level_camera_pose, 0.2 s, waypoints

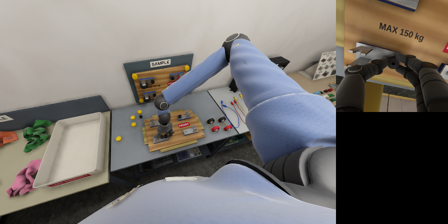R -22 798 382, 0 100 1, 89 -1 45, 16, tips 0 -20 176, 15 18 178, -15 19 178. Camera 861, 0 79 61, 100 0 0
R494700345500600501589499545016t500500500i500500500m500500500

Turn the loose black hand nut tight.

R495700346500600501595500468001t500516493i500487495m500488496
